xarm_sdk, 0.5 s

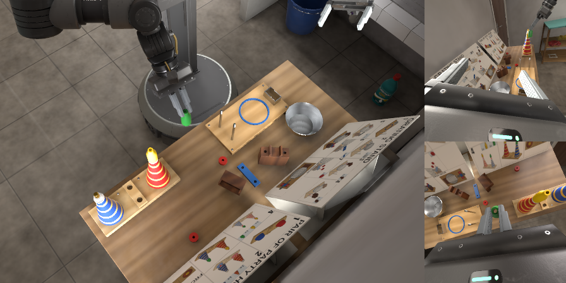R 540 -334 287, 59 0 -81, -1 -100 0, 15. L 573 202 337, 44 -89 -14, -83 -34 -43, 110. Camera 1007 -595 1190, -34 27 -90, 57 82 3
right.set_servo_cartesian([540.4, -333.6, 287.2, -179.8, -35.9, -0.6])
right.set_gripper_position(116)
left.set_servo_cartesian([572.5, 201.7, 336.8, -107.7, -62.9, -138.1])
left.set_gripper_position(850)

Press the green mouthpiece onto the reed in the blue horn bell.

right.set_servo_cartesian([527.4, -459.8, 308.5, -180.4, -35.6, -12.7])
right.set_gripper_position(0)
left.set_servo_cartesian([572.5, 201.8, 336.8, -107.7, -62.8, -138.0])
